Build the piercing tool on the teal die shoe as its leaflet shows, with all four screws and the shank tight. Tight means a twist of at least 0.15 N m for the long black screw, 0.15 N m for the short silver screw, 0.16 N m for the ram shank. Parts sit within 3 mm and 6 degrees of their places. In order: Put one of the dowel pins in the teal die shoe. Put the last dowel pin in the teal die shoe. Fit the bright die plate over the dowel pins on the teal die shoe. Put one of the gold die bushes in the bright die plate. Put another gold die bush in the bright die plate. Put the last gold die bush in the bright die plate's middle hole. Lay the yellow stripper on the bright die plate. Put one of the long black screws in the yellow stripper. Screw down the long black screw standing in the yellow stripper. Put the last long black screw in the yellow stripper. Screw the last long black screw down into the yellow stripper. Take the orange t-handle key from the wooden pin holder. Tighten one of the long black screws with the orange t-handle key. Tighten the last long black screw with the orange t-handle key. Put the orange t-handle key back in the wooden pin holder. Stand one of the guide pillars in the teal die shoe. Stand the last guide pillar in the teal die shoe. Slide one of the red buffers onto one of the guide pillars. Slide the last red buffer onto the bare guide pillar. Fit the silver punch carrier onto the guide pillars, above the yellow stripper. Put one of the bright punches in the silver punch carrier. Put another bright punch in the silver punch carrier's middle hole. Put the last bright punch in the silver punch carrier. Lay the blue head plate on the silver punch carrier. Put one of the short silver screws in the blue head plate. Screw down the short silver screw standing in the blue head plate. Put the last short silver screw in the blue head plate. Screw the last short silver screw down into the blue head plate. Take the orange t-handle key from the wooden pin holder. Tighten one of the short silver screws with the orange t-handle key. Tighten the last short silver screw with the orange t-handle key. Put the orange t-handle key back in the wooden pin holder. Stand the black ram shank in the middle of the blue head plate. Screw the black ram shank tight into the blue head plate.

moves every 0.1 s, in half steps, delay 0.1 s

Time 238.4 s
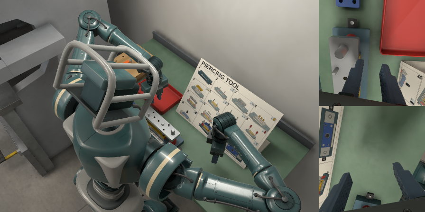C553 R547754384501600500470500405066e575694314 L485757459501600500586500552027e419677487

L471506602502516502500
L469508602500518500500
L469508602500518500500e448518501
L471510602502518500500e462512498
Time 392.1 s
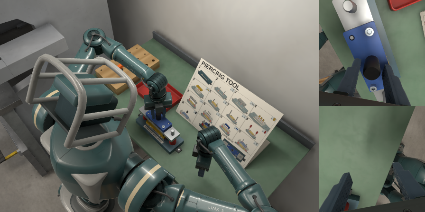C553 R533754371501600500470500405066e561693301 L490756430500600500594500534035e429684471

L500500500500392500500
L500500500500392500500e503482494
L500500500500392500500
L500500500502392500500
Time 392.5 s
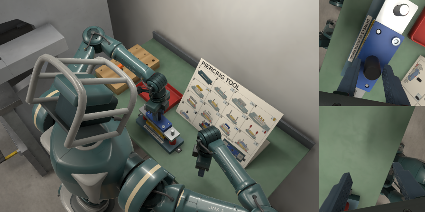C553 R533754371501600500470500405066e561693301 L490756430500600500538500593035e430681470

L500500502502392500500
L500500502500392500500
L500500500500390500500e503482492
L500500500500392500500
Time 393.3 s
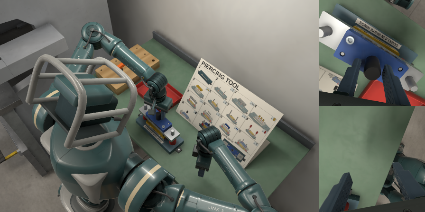C553 R533754371501600500470500405066e561693301 L490756431499600500404499529035e431674467

L500500500500392500500
L498500500500392500500
L500500502500400500500
L500500500500438500500
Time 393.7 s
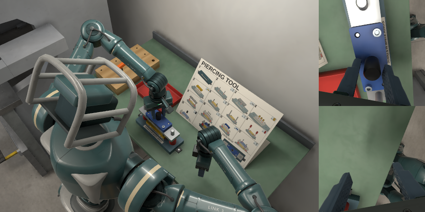C553 R533754371501600500470500405066e561693301 L490756431499600500414499449035e431670465

L500500500500478500500
hold
L500500500500500500465
hold
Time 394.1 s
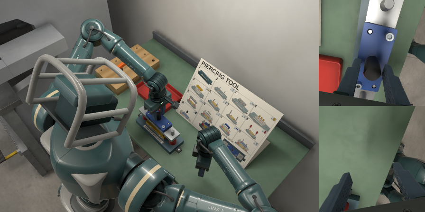C553 R533754371501600500470500405066e561693301 L490756430499600500425499434035e432669465

hold
hold
hold
hold
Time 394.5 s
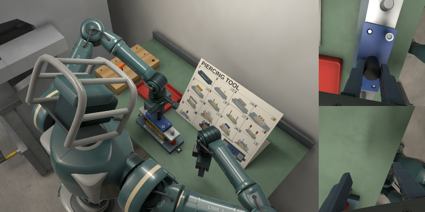C553 R533754371501600500470500405066e561693301 L490756430499600500425499434024e432669465

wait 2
L500500500500548500500
L500500500500594500500e497512508
L500500500500606500500
L500500500500608500500
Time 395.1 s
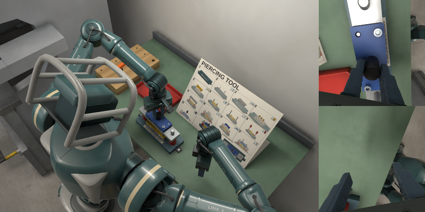C553 R533754371501600500470500405066e561693301 L490756430500600500401500484024e431672466

L500500500500608500500
L500500500500608500500
L500500500500608500500
L500500500500608500500e497512506
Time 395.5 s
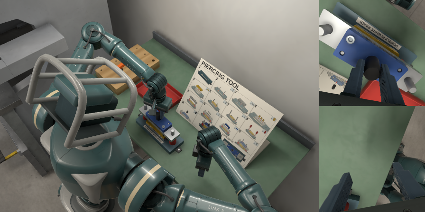C553 R533754371501600500470500405066e561693301 L490756430500600501422500562024e430677469

L500500500500608502500
L500500500500608502500
L500498500500608500500
L500498500500608500500
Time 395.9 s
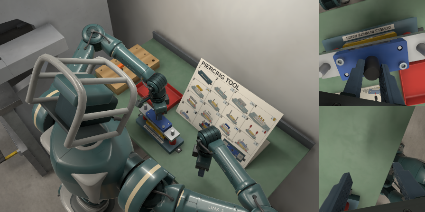C553 R533754371501600500470500405066e561693301 L490756430500600500493500600024e430680470

L500498500500608502500e500508502
L500498500500608500500
L500498500500608500500
L500498500500608500500
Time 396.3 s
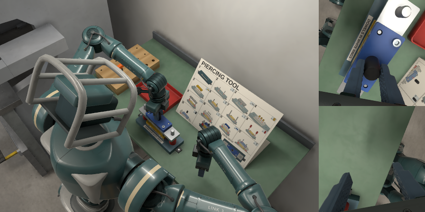C553 R533754371501600500470500405066e561693301 L490756430500600500569500572024e429683471

L500498500500610500500
L500498500500610502500e500504502
L500498500500608500500
L500498498500608500500
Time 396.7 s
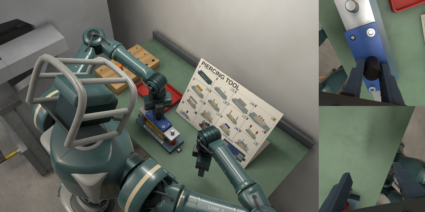C553 R533754371501600500470500405066e561693301 L490756430500600500600500498024e429685471

L500500498500610500500
L500500500500612500500
L500500500500610500500e502508500
L500500500500610500500
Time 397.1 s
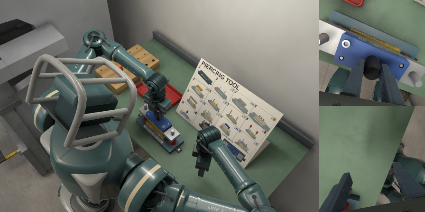C553 R533754371501600500470500405066e561693301 L490756430500600500566500425024e429688472

L500500498500610500500
L500500498500610502500e502502500
L500500498500610502500
L502500498500604500500
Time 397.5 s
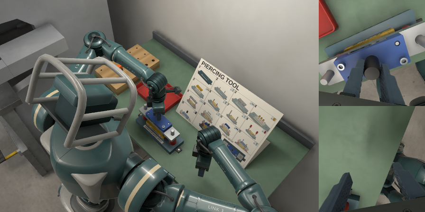C553 R533754371501600500470500405066e561693301 L490756430499600500489500401024e429689472

L500500498498564500500
L500500498500522500500
hold
L500500498500502500500
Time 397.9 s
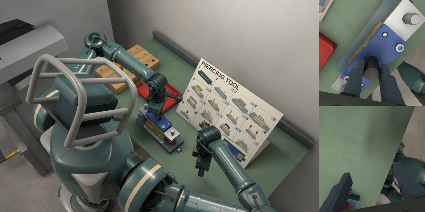C553 R533754371501600500470500405066e561693301 L490756430499600500462500407024e429690472

L500500498500502500511
hold
hold
hold
L500500502500492500500
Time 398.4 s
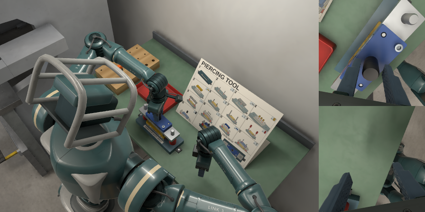C553 R533754371501600500470500405066e561693301 L490756430499600500461500408035e430690472

L500498502500454500500
L500498500500414500500
L500496500500396500500e496486500
L500494500500402500500
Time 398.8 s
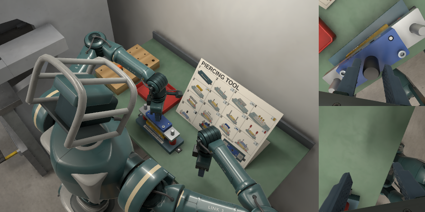C553 R533754371501600500470500405066e561693301 L490755430499600500505500400035e429689472

L500480500500440500500
L498468502500478500500
L493464509500488500500
L488468521500484500500
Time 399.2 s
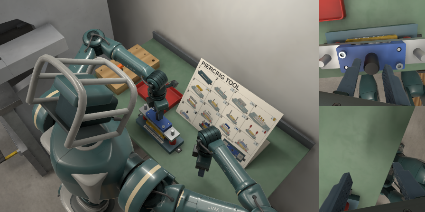C553 R533754371501600500470500405066e561693301 L490750431499600500543500410035e428685472

L481472534500476500500
L474474544500470500500
L472474548500466500500
L471476550500466500500
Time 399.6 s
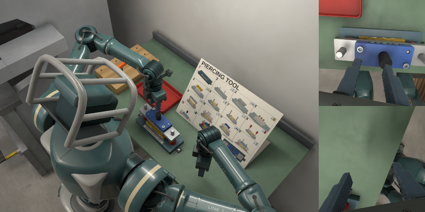C553 R533754371501600500470500405066e561693300 L485744439500600500560500420035e418683474

L473478550500466500500e449484505
L471478552500466500500e451488504
L471478552500464500500e451494504
L471480550500464500500
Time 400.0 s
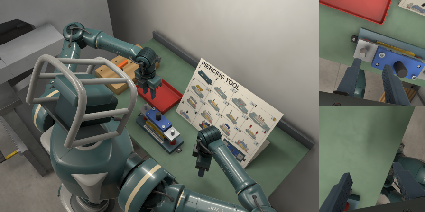C553 R533754371501600500470500405066e561693300 L479739450500600499579499439035e407681475

L471480550502466500500
L471482550502466500500
L471484550500466500500
L474488546500470500500
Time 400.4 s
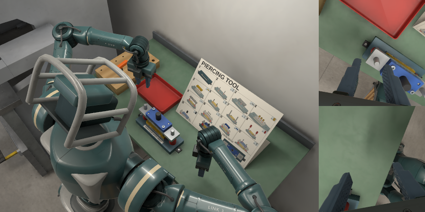C553 R533754371501600500470500405066e561693300 L472735461501600500593499462035e397681475

L481496534500478500500
L488500523500484500500
L493502511
L498502504502498500500
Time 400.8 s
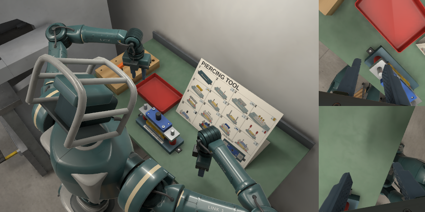C553 R533754371501600500470500405066e561693300 L468734468501600499597499478035e393682475

hold
hold
L502500498500500500500
hold
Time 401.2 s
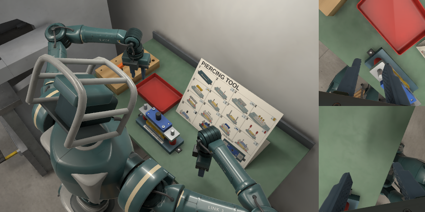C553 R533754371501600500470500405066e561693301 L468734468501600500598499478035e393682475

L500500500
hold
hold
hold
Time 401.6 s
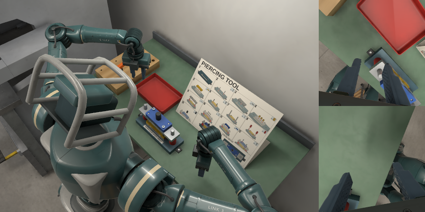C553 R533754371501600500470500405066e561693301 L468734468501600500598499478035e393682475

hold
hold
hold
hold
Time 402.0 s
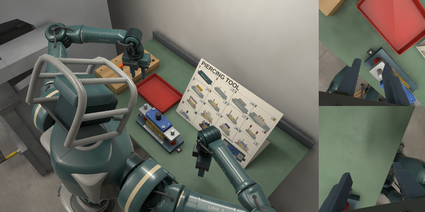C553 R533754371501600500470500405066e561693301 L468734468501600500598499478035e393682475

done
